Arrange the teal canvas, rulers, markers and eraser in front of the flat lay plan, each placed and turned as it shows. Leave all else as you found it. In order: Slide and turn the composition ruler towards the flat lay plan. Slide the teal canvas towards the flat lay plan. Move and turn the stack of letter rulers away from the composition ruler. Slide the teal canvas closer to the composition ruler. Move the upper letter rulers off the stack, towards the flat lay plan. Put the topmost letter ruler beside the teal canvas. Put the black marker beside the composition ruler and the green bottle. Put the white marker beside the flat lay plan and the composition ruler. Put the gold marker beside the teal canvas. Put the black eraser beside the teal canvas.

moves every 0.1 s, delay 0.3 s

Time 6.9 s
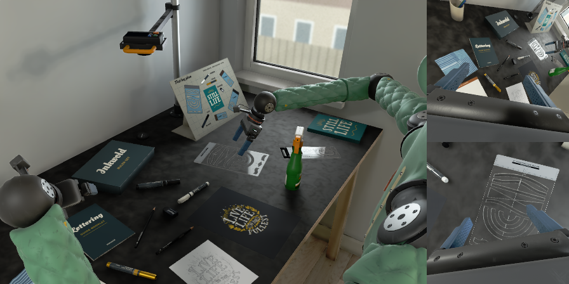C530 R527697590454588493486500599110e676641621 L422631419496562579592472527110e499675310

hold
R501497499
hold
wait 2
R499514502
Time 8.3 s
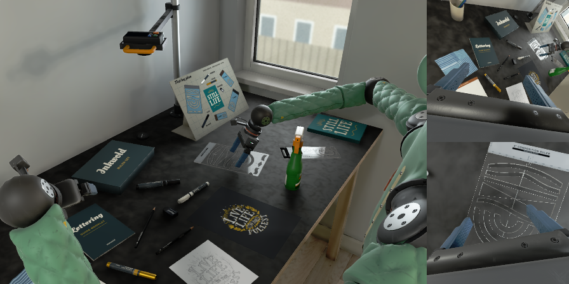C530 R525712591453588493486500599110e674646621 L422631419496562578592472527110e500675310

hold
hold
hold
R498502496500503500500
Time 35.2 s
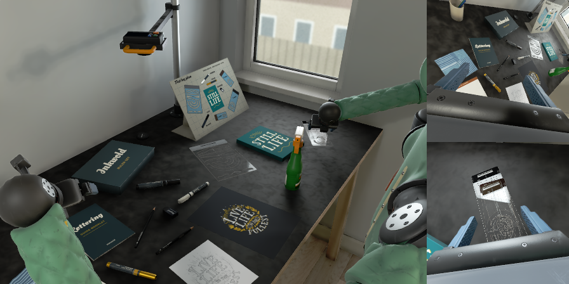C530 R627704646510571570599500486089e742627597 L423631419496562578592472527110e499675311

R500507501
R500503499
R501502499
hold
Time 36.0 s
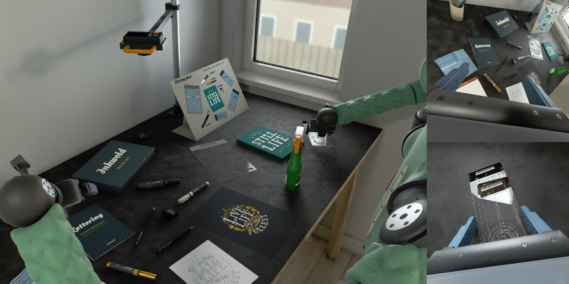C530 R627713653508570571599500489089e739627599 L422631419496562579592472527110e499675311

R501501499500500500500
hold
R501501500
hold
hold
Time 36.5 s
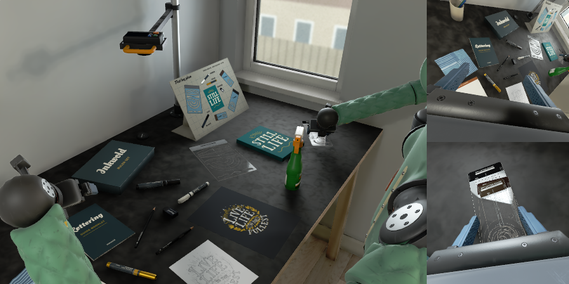C530 R627713652508571570599500489078e739627599 L422631419496562579592472527110e499675311

R501491501499499500500
R499482504499497500500
R492476511500491500500e505502496
R485476518501485500500e504503497
R481480522501481501500
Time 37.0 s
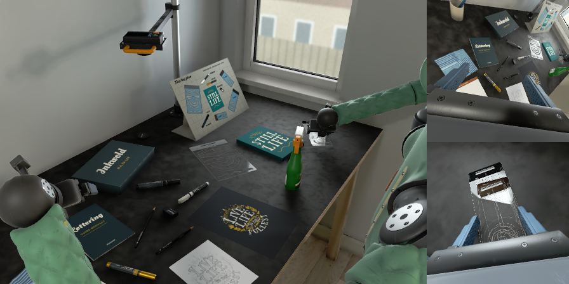C530 R627712653508571570599500490078e740627598 L422631419496562578592472527110e499675311

R481485523500480501500
R481489523500480500500
R481491523500480500500
R481492523501481501500
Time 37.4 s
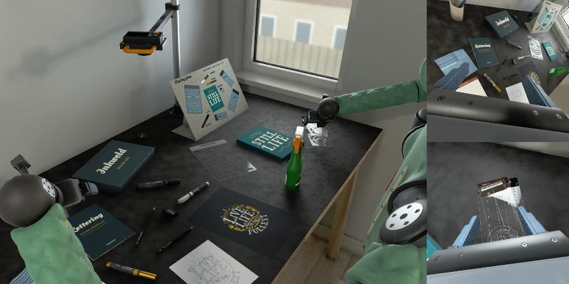C530 R622704660494571570600500508078e743627596 L423631419496562578592472527110e499675311

R481493523501481501500
R481495522500480500500
R481497522500480500500
R482498523500480501500
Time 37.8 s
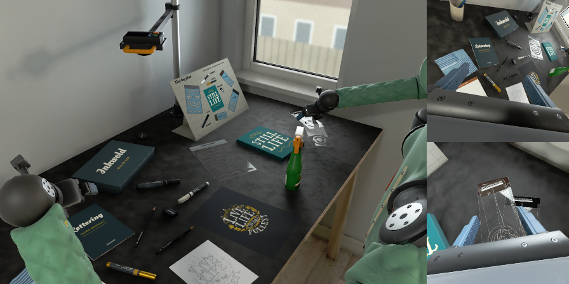C530 R613700670475571566593500536078e743627596 L422631419496562578592472527110e499675311

R482499522500481501500
R481501522500481500500
R481502522501481500500
R482503522501481500500
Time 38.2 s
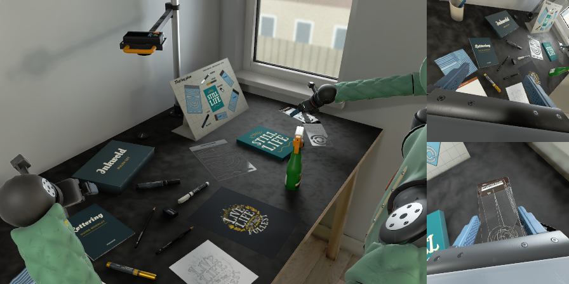C530 R605700680457571556579500561078e740626598 L422631419496562578592472527110e499675311

R483505521500481500500
R482507521500481500500
R482509521501482500500
R484512519501483500500
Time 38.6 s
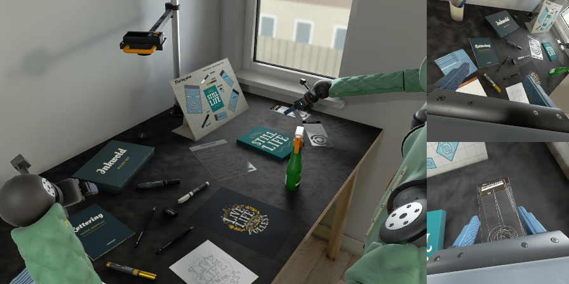C530 R597702690443571541559500581078e732625604 L422631419496562578592472527110e499675311

R486515515501486500500
R492515509500491500500
R496513503500496500500
R500508499
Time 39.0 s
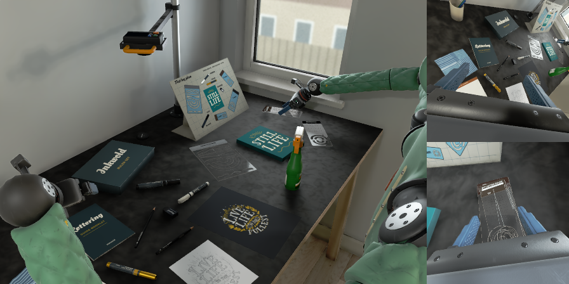C530 R589707700434571525536500593078e720627610 L422631419496562578592472527110e499675311

R501505498
hold
hold
hold
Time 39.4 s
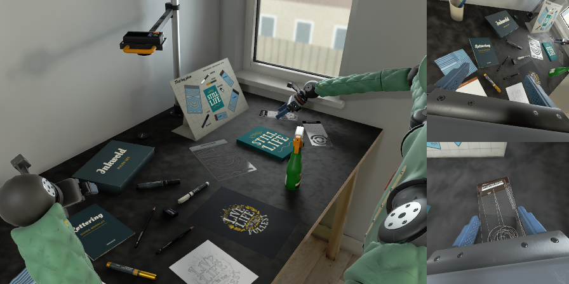C530 R587713702432571519528500596078e713629613 L423631419496562578592472527110e500675310

R500498499500499500512
hold
hold
hold
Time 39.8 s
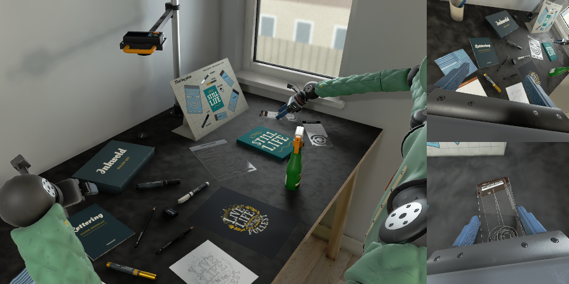C530 R587714702432571519528500596078e713629613 L423631419496562578592472527110e500675311

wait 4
R500498498
hold
hold
R501487498500500500484
R504477498500498500500
R510472499500495499500
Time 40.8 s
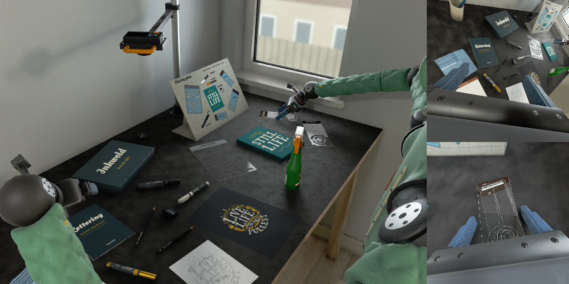C530 R587714702432571519527500596090e713629613 L423631419496562578592472527110e499675311

R515475499500492498500
R515483500499492499500
R511493500499494499500
R506497499500496499500
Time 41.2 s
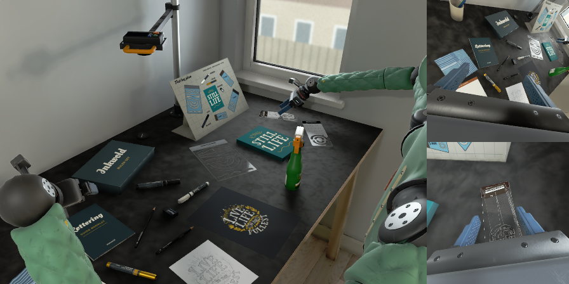C530 R590706702432572516522500597074e716628612 L423631419496562578592472527110e500675311

hold
hold
hold
R489505501500501500500
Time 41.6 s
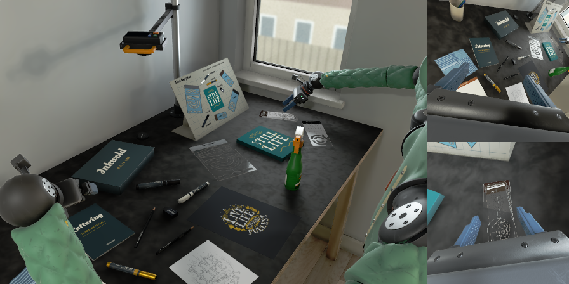C530 R593703703432573510515500599074e717627611 L422631419496562578592472527110e499675311

R479513504
R478518503500501500500e471504512
R486518502e477502510
R494512500
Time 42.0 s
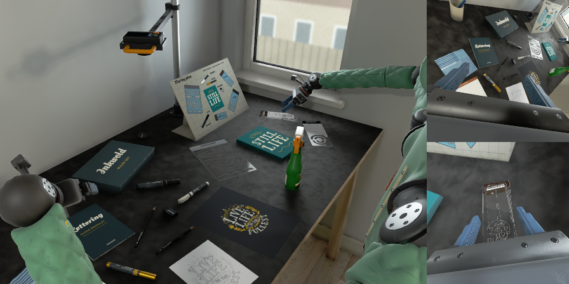C530 R590705703432573510515500599074e716627612 L423631419496562578592472527110e500675311

R499506500
R501502499
R500502498
hold
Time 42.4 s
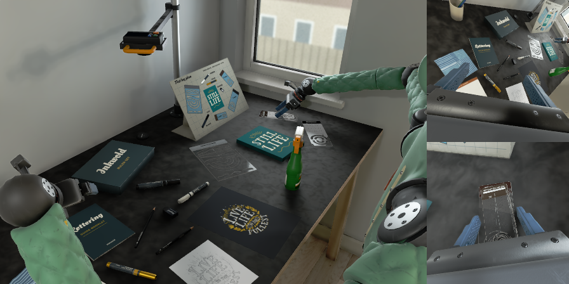C530 R585713704432573511516500599074e709629615 L422631419496562578592472527110e499675311

hold
hold
hold
R500500499501500500485
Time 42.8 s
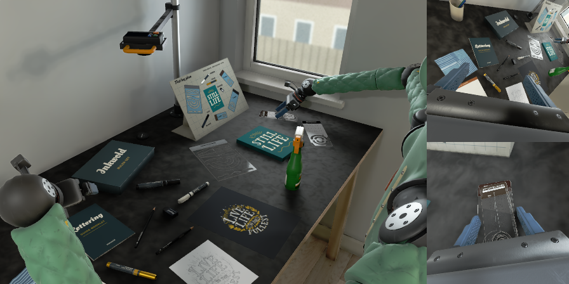C530 R585713704432573511516500599074e708629615 L423631419496562578592472527110e500675311

hold
hold
hold
hold
hold
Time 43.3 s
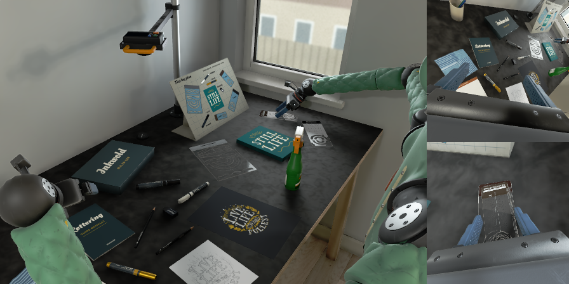C530 R585713704432572511516500599062e708629615 L423631419496562578592472527110e499675311

R500491497500500499506
R500481493500499499500
R502472479500496500500
R506470462500492500500
R508472450500489500500
R507477445500488501500
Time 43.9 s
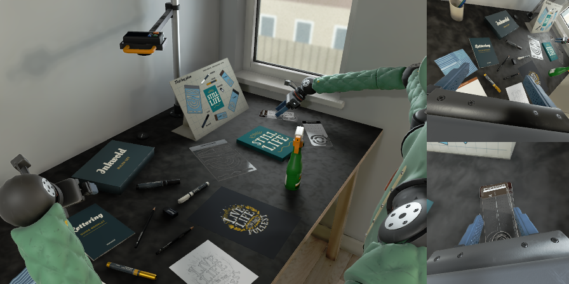C530 R585710704432573511516500599062e709628614 L422631419496562578592472527110e499675311

R507484443500487501500
R507488443499487500500
R507491442499487500500
R507493442499487500500
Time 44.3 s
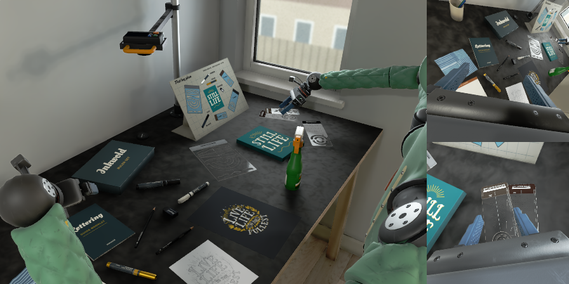C530 R588700685431573502502499600062e722626609 L423631419496562579592472527110e500675310

R507495441500486500500e516502490
R508497441500486500500e514503490
R508499441499486500500e512503491
R507500442499487500500
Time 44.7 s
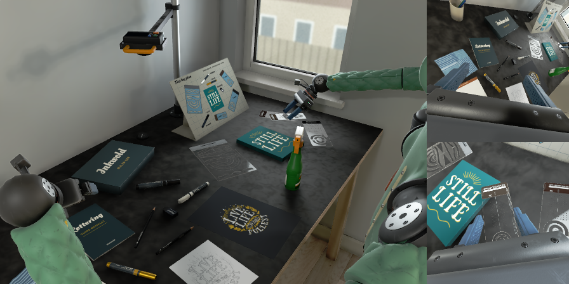C530 R591696662432573490485500599062e733625603 L422631419496562578592472527110e499675311

R507503441500487500500
R507505442500487500500
R508508442499487500500
R508510444499487500500e503502497 Le499501504
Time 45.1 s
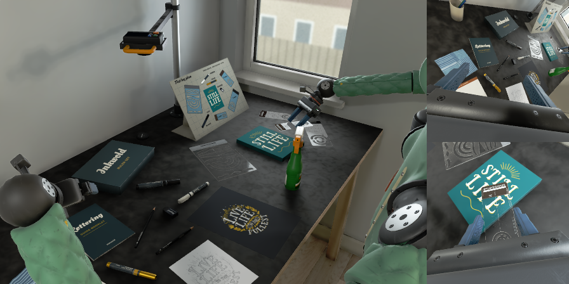C530 R594696638435573477466500594062e741626598 L423631419496562578592472527110e499675311

R507514444500487500500e501503499
R507517448500488500500e497501502
R506522458499491500500e493500505
R504522469500493500500e492501506
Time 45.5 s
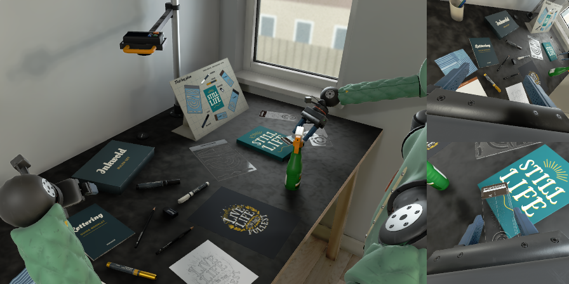C530 R597700615441573465450500586062e745625594 L422631419496562578592472527110e499675311

R503519483500496500500
R502513493
R501508498
R500504499
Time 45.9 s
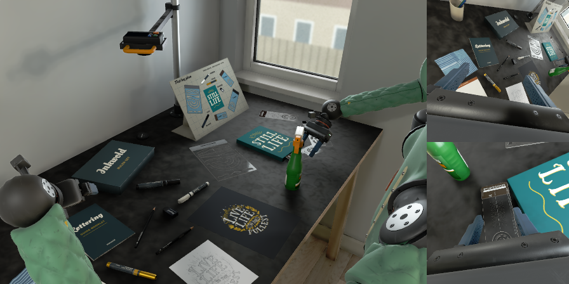C530 R599709597446573457438500578062e745626595 L422631419496562578592472527110e499675311

hold
hold
R501499500
hold
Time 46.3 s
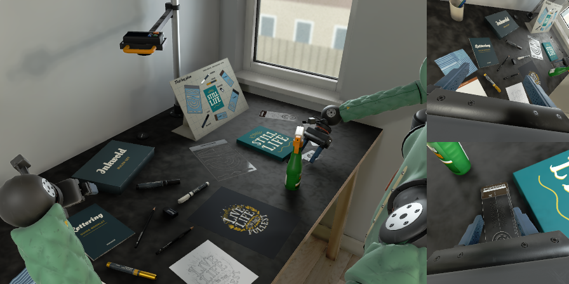C530 R599714595447573457437500578062e744626596 L422631419496562578592472527110e499675311

R501499499500500500512
hold
hold
hold
hold
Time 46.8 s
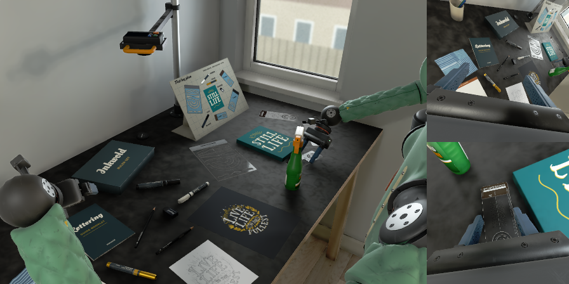C530 R599714595447573457437500578063e744626596 L422631419496562578592472527110e499675311

hold
R495487499
R486476497
R470475494
R455481491
R446485489
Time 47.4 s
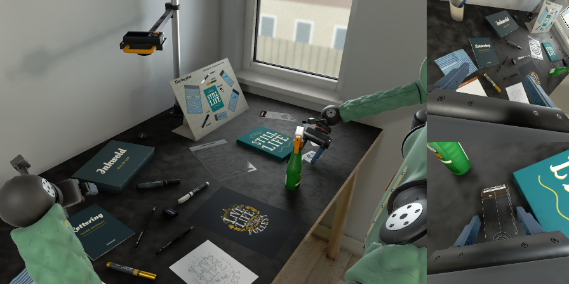C530 R599712595447573457437500578074e743626596 L422631419496562578592472527110e499675311

R445488489500501500497
R448490488500502500500
R447489487501502501500
R447490486501503501495
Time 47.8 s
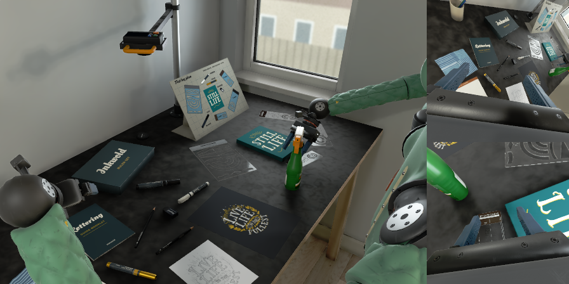C530 R581704592447573456437500577074e731626604 L422631419496562578592472527110e499675311

R446491485500503500489e442501523
R447493485500504500500e441498520
R448493485500504500495e443499516
R448494483500505500500e441500514
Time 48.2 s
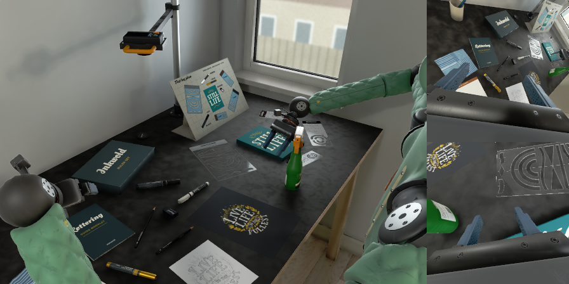C530 R559701587445573458439500579066e712628614 L422631419496562578592472527110e499675311

R447495482500505501494e440498512
R448495482501506501500
R449496480501506500495
R449497479500507500500
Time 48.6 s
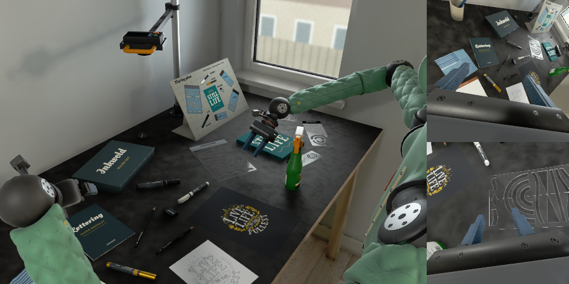C530 R536698580444573461444501583055e689627620 L422631419496562578592472527110e499675311

R449497478500508501496
R451497478500508501500e438496498
R450498476500509500500
R452499476501509500500
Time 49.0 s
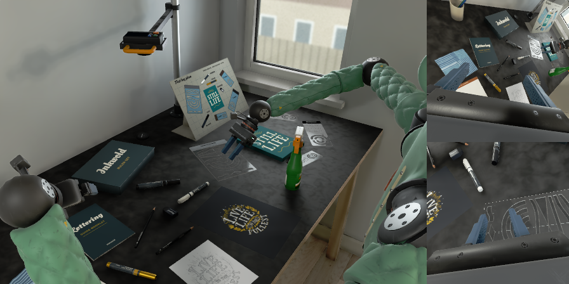C530 R513698572441573466451500587044e665626623 L422631419496562578592472527110e500675311

R453501475501510500500
R454502474500511501500e440506487
R455503474500511501500 Le497500504
R459504476500511500500
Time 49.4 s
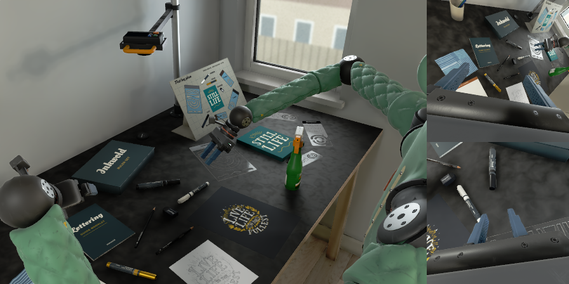C530 R492697562437573474462500593040e641624622 L422631419496562578592472527110e500675311

R466505478500510500500
R477510484500507500500
R486509490500505501500
R495505497
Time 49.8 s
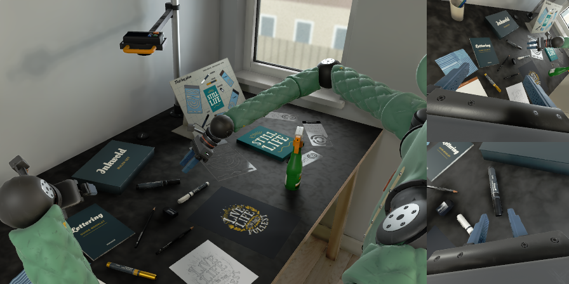C530 R472699551434573484477500597040e618626616 L422631419496562579592472527110e500674310

R500501498
hold
hold
hold
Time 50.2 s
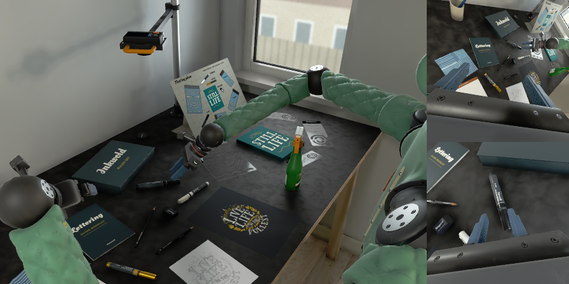C530 R465703546433573489484500599040e610631613 L422631419496562579592472527110e500675310

hold
R502499502
R503500503
hold
